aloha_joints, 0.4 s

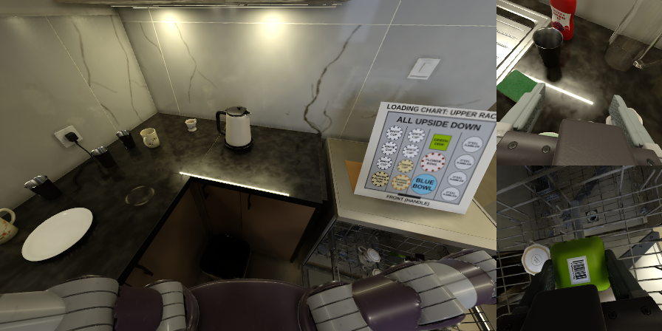R joints 78 72 10 61 -138 -43 87, 265 -673 653, 46 5 -89, -27 -94 -19, 71. L joints 112 20 2 106 -97 -19 82, -79 716 1007, 2 78 -62, 100 -2 1, 94. Torso joints 582. Base. Head 0 43. Camera 22 -1 1463, 73 0 -68, 0 -100 0
[1.957, 0.356, 0.037, 1.853, -1.685, -0.324, 1.438, 1.00, 1.367, 1.249, 0.173, 1.064, -2.401, -0.753, 1.517, 0.75, 0.582, 0.000, 0.000, 0.000, 0.001, 0.751]

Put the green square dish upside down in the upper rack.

[1.984, 0.733, -0.130, 1.498, -2.130, -0.310, 1.939, 1.00, 1.368, 1.468, 0.106, 0.854, -2.424, -0.733, 1.545, 0.65, 0.582, 0.000, 0.000, 0.000, 0.001, 0.751]
